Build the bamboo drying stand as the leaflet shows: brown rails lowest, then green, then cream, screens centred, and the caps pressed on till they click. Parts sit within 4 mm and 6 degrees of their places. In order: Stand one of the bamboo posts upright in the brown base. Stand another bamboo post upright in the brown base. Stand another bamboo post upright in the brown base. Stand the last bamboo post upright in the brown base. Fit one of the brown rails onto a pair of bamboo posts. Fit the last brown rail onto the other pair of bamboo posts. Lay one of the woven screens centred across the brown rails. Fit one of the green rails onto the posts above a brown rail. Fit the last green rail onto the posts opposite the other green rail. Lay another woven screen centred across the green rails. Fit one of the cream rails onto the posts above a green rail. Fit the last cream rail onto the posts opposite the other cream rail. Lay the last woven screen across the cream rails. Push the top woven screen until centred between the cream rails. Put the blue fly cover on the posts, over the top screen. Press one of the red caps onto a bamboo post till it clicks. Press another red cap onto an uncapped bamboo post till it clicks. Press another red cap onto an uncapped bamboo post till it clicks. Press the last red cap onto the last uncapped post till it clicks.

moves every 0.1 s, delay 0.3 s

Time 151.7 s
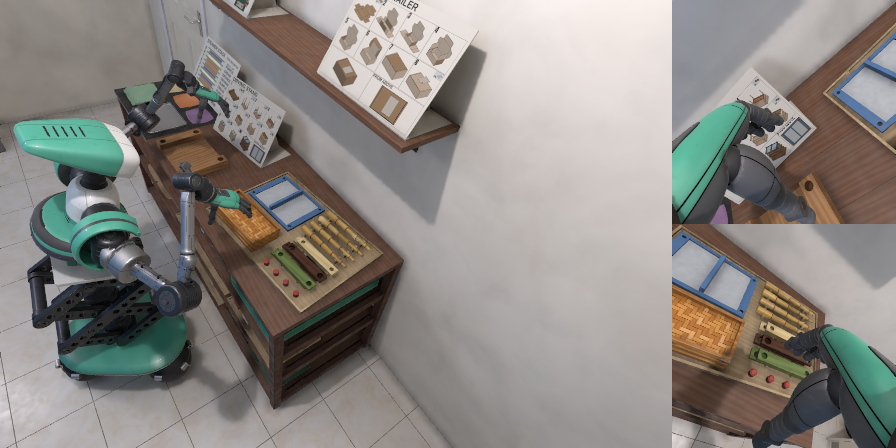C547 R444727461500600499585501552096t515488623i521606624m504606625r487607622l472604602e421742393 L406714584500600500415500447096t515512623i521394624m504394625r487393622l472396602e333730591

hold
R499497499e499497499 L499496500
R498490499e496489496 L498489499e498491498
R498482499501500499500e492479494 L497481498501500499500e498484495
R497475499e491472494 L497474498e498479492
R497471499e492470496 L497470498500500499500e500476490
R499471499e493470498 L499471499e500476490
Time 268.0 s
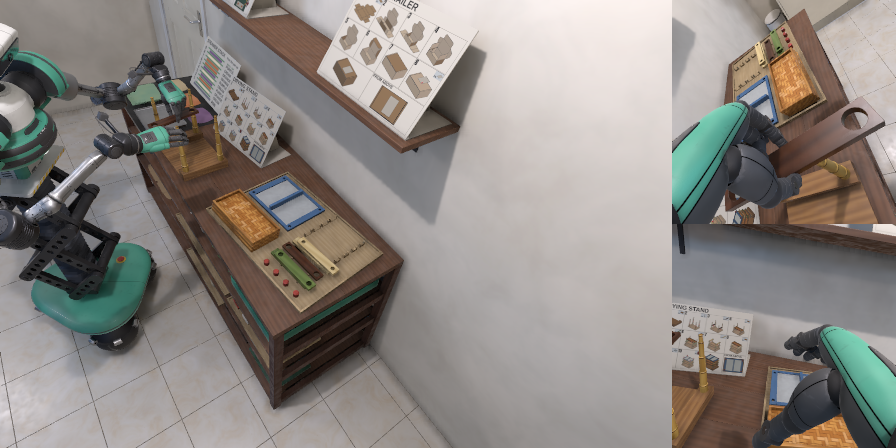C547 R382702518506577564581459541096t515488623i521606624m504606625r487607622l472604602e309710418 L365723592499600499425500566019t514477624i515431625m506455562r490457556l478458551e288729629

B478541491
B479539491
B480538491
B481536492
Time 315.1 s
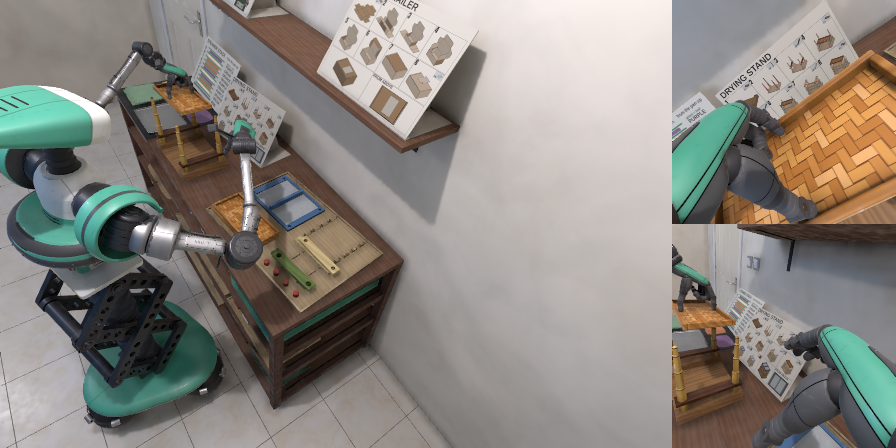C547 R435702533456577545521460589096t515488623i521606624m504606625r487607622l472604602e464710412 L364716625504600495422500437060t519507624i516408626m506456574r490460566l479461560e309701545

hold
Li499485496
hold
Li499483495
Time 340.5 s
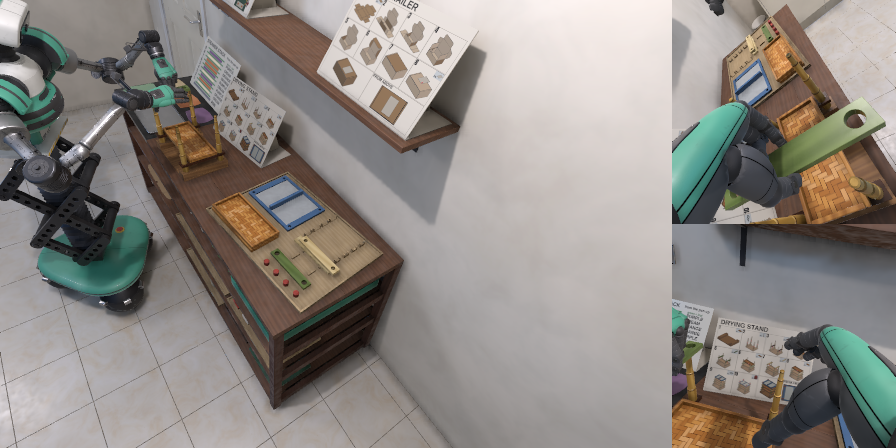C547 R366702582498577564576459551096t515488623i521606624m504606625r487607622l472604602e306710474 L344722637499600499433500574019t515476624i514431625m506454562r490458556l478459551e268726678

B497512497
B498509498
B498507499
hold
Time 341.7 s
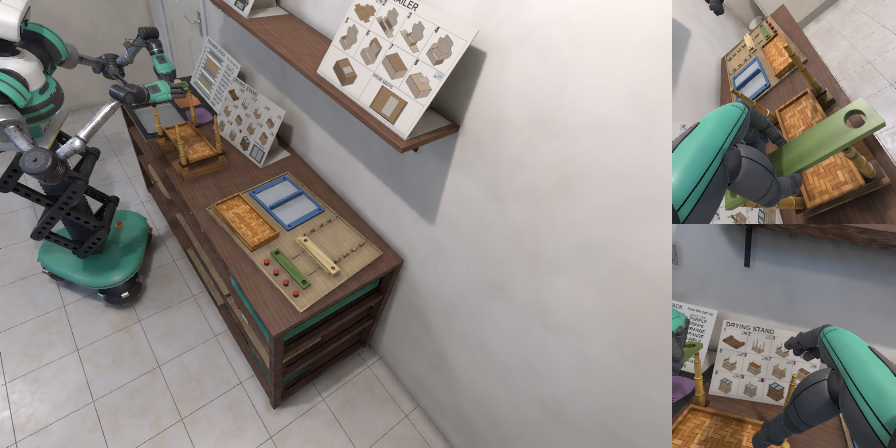C547 R362702589500577564577459549096t515488623i521606624m504606625r487607622l472604602e300710482 L341722644499600499434500575019t515476624i514431625m506454562r490458556l478459551e266726687

L507521511500501500500
L503530505500501500500
L501537502
L500540500
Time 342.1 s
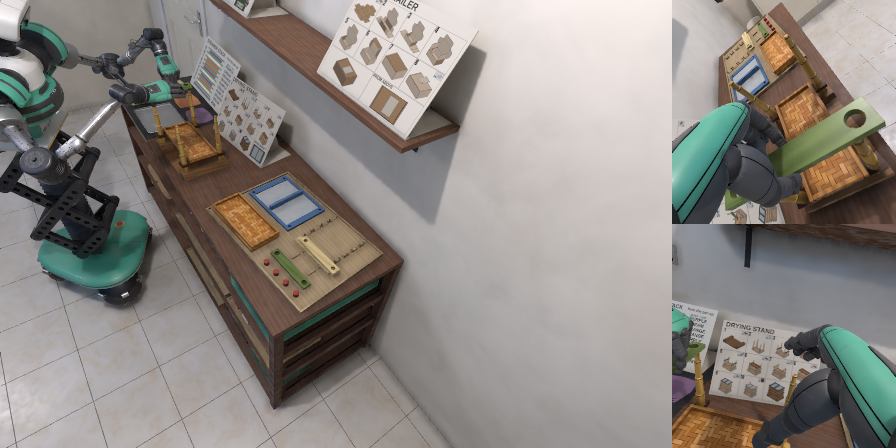C547 R362702589500577564577459549096t515488623i521606624m504606625r487607622l472604602e300710482 L343726649498600499435499576019t515476624i514431625m506454562r490458556l478459551e265726687

L500539500
L500535500
L500531500
L500530500
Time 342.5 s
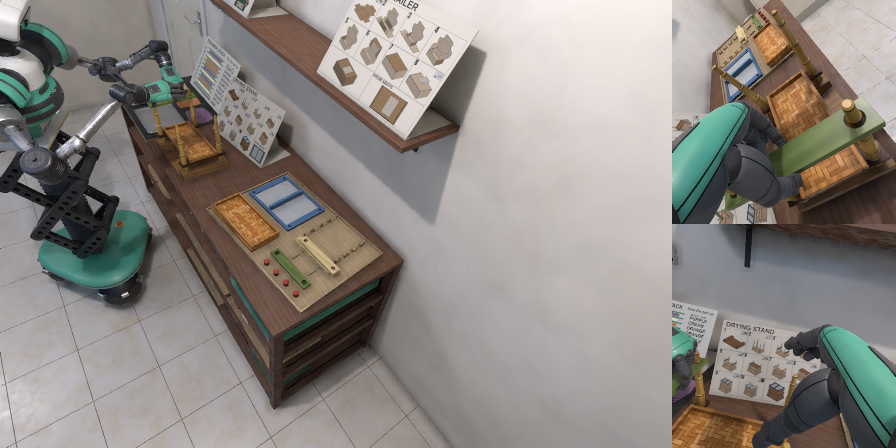C547 R362702589500577564577459549096t515488623i521606624m504606625r487607622l472604602e300710482 L344740650497600499436499577019t515476624i514431625m506454562r490458556l478459551e260731687

L500531500
L500526500
L501518500
L500509500
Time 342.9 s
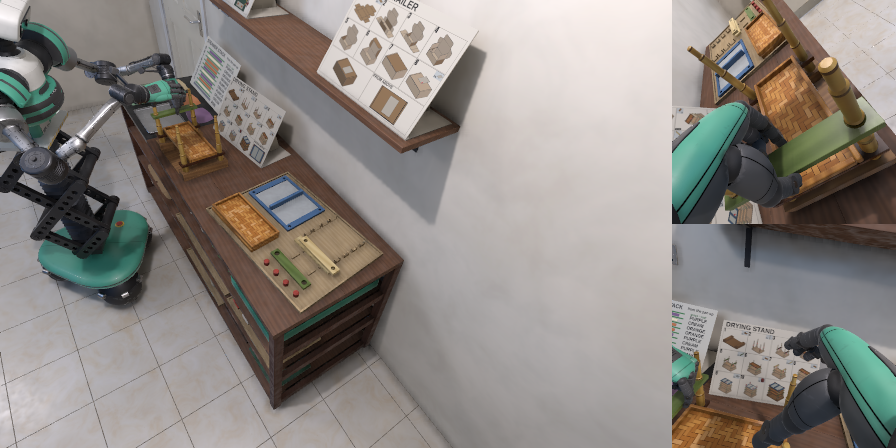C547 R362702589500577564577459549096t515488623i521606624m504606625r487607622l472604602e300710482 L344754650497600499436499577019t515476624i514431625m506454562r490458556l478459551e255736686

L500503500
hold
hold
L500500499499500500500t500493499i501507499
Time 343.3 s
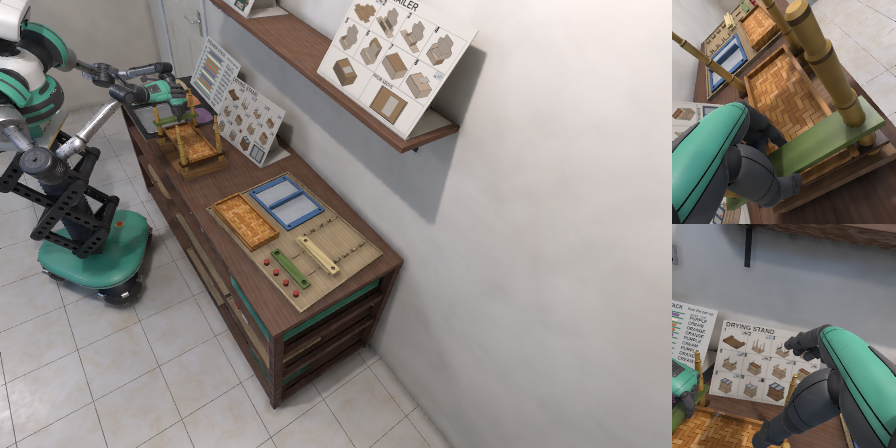C547 R362702589500577564577459549096t515488623i521606624m504606625r487607622l472604602e300710482 L345763650497600499436499577019t515476624i514431625m506454562r490458556l478459551e253738685

Lt500499500i500501500
Lt500501500i500499500
Lt500501500i500498500
Lt500502500i500498500
Lt500503500i500497500
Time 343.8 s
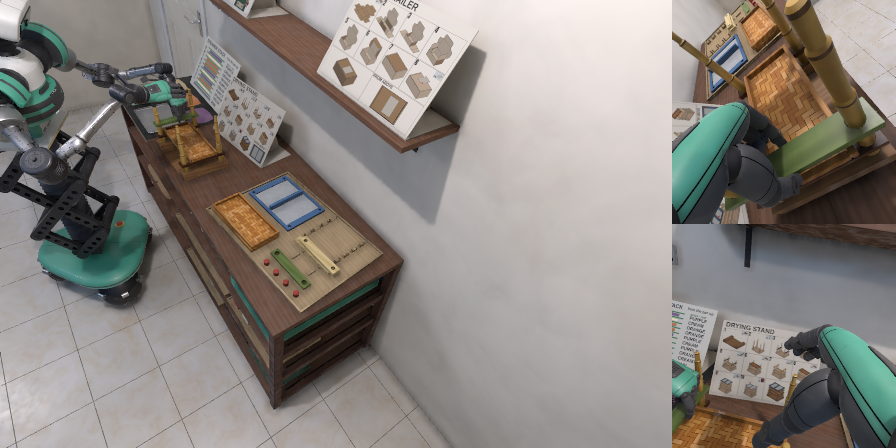C547 R362702589500577564577459549096t515488623i521606624m504606625r487607622l472604602e300710482 L345763650498600499436499577020t515477624i514430626m506454562r490458556l478459551e253738685

Lt500504500i500497500
Lt500502500m500501504r500501502l500501501
Lm500501506r500502506l500502505
Li501499500
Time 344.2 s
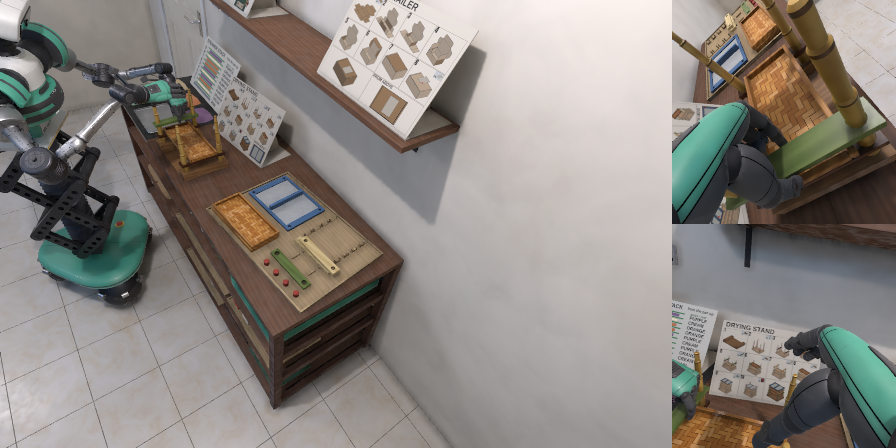C547 R362702589500577564577459549096t515488623i521606624m504606625r487607622l472604602e300710482 L345763650498600499436500577024t515479624i514427626m506454562r490458556l478459551e253738685

L499494500i501500500m500500506r500501503
L499485500m500500505r500500502l501500502
L500472501m500501505r500500502l501500502
L500459501
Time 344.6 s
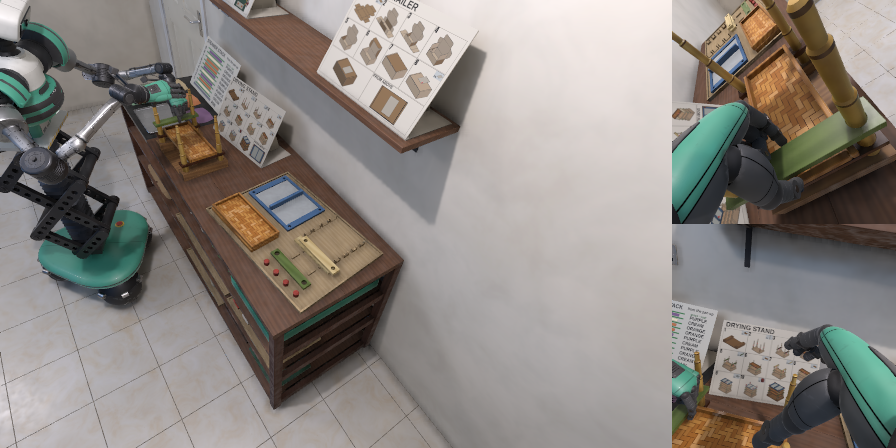C547 R362702589500577564577459549096t515488623i521606624m504606625r487607622l472604602e300710482 L345763650498600499436499577026t514481624i514425626m506456568r490459561l478461555e253738685

L499450500r500500502l500500502
L499446500r500500502l500500502
L499446500r500500502
L500447501
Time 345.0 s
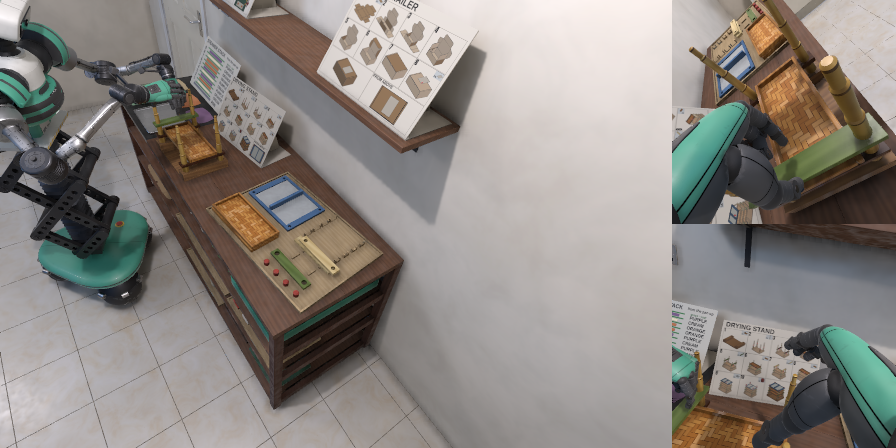C547 R362702589500577564577459549096t515488623i521606624m504606625r487607622l472604602e300710482 L345750650498600499436500577026t514481624i515425626m506457574r490460564l479461558e256735686

L500454501
L500465500
L499478500501500500500
hold
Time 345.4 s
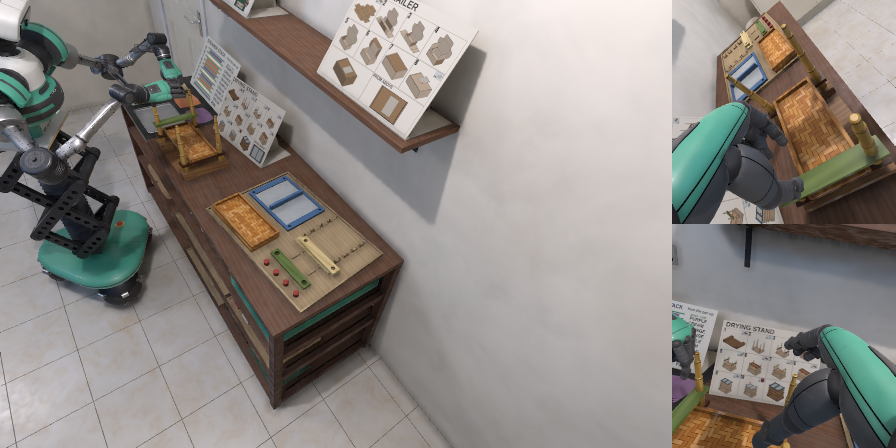C547 R362702589500577564577459549096t515488623i521606624m504606625r487607622l472604602e300710482 L344730650498600498436500577026t514481624i515425626m506457574r490460566l478461559e264728687

L500498500
hold
hold
B500499500
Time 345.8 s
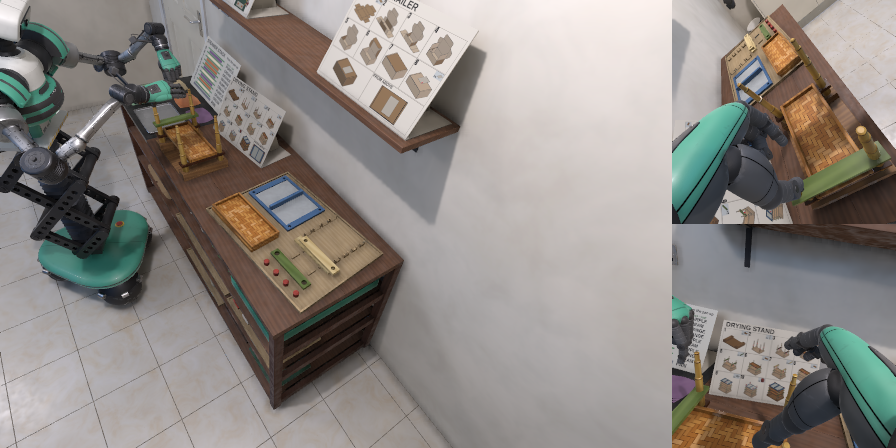C547 R362702589500577564577459549096t515488623i521606624m504606625r487607622l472604602e300710482 L344720650498600499436499577026t514481624i515425626m506457574r490460566l478461560e268723687

B501496501
B502492502
B504487503
B505482504
B506478506
B507474507
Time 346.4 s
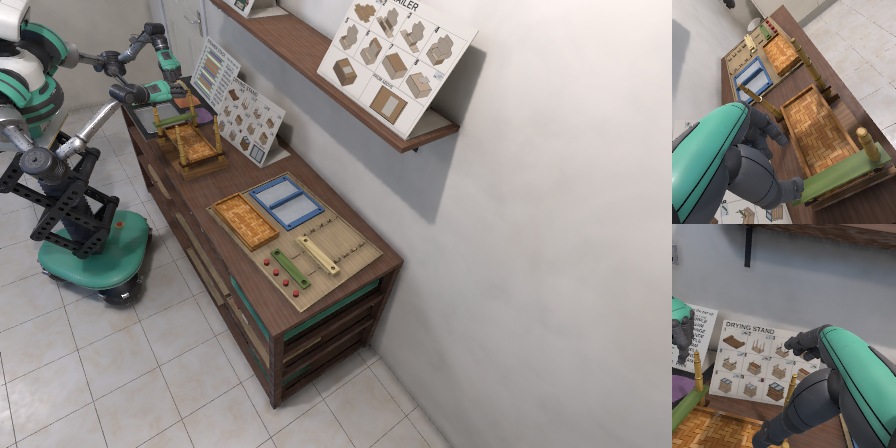C547 R362702589500577564577459550096t515488623i521606624m504606625r487607622l472604602e300710481 L344720650498600499436499577026t514481624i515425626m506457574r490460566l478461560e268723686

B509469508
B510464509
B511461510
B512457510
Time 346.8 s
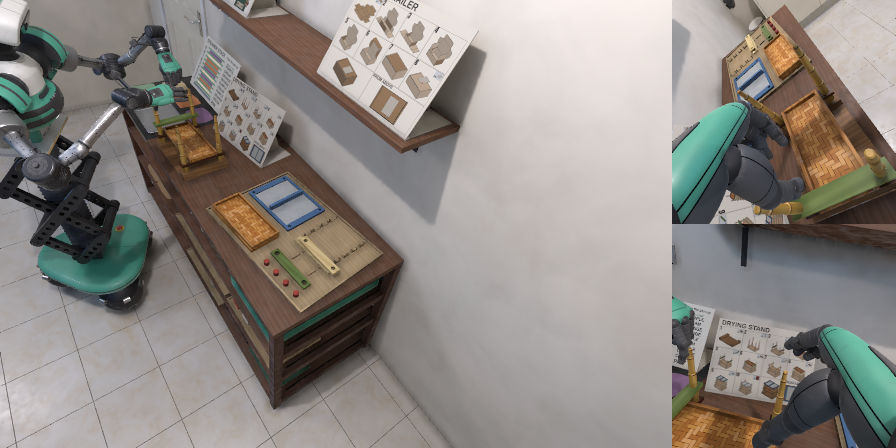C547 R366702582498577564576459551096t515488623i521606624m504606625r487607622l472604602e306710474 L347720643498600499435499576026t514481624i515425626m506457574r490460566l478461560e270723678

B513453511
B514449513
B515446514
B516442514
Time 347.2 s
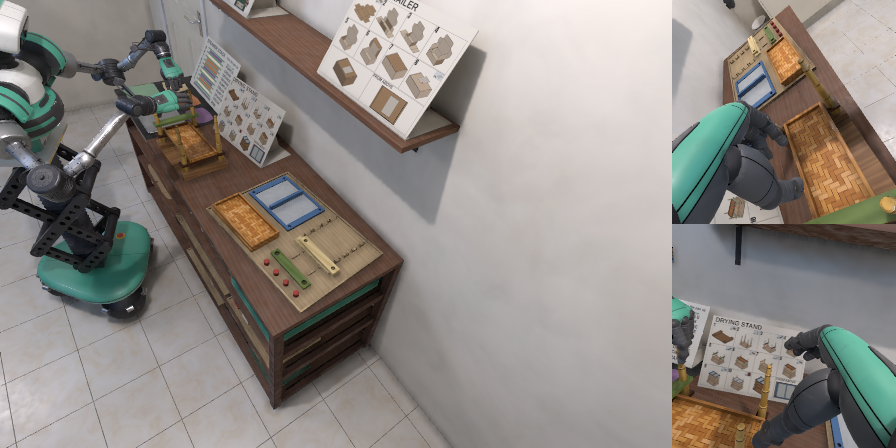C547 R373702571497577564575459553096t515488623i521606624m504606625r487607622l472604602e316710462 L353720631498600499433499574026t514481624i515425626m506457574r490460566l478461560e275723665

B517440515
B518437516
B519434516
B519432517
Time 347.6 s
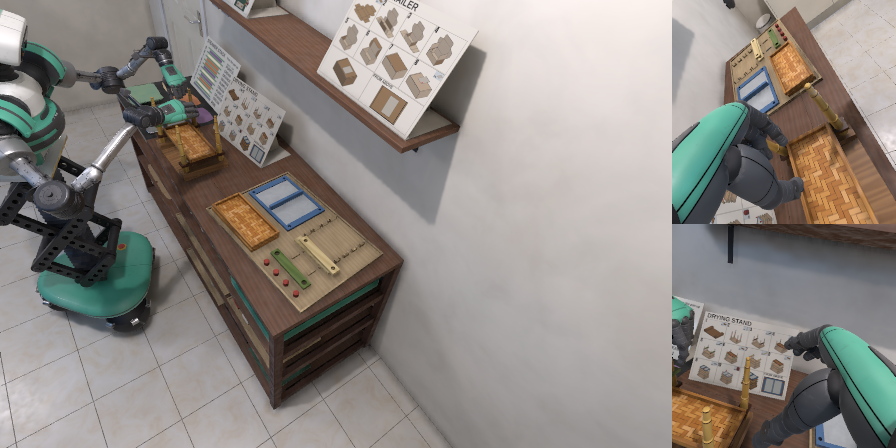C547 R383702556494577564572459556096t515488623i521606624m504606625r487607622l472604602e330710444 L360720615498600499430499571026t514481624i515425626m506457574r490460566l478461560e281723646

B520430518
B521428518
B521427518
B521426518
